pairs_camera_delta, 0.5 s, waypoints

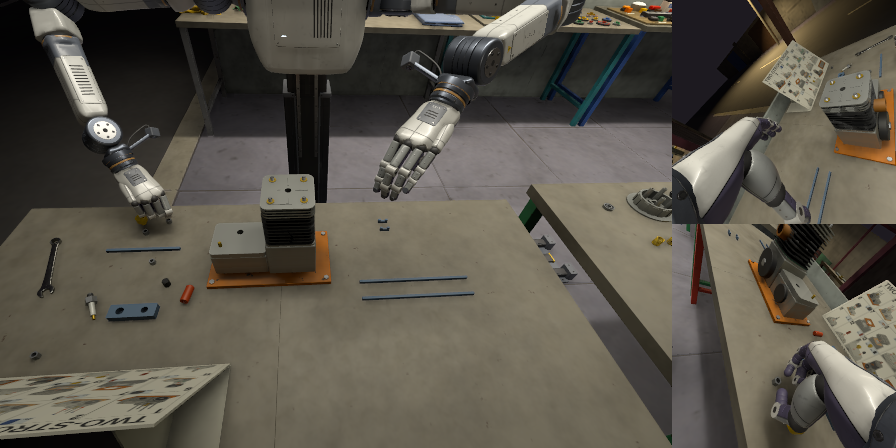R -450 -25 827, 1 72 69, 76 45 -47, 10, tips 17 29 106, 17 65 108, 6 43 74, -10 40 66, -21 39 59. L 116 -84 578, -16 77 61, 63 -40 67, 96, tips 15 19 119, 21 -112 121, 4 -112 122, -12 -113 118, -28 -111 98. Base. Camera 626, 5 -69 -72

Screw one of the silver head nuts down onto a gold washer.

R: position x=+10 y=+16 z=+6 rotation rx=+0.0 ry=-0.4 rz=-0.4 grip=+1 thumb thumb_x=+0 thumb_y=+0 thumb_z=+0 index index_x=+0 index_y=+0 index_z=+0 middle middle_x=+0 middle_y=+0 middle_z=+0 ring ring_x=+0 ring_y=+0 ring_z=-1 little little_x=+0 little_y=+0 little_z=+0 | L: position x=-1 y=+0 z=+0 rotation rx=+0.2 ry=+0.2 rz=-0.2 thumb thumb_x=+0 thumb_y=+0 thumb_z=+0 ring ring_x=+0 ring_y=+0 ring_z=+0 little little_x=+0 little_y=+0 little_z=+0 | base forward=+0 left=-1 turn_left=+0.0
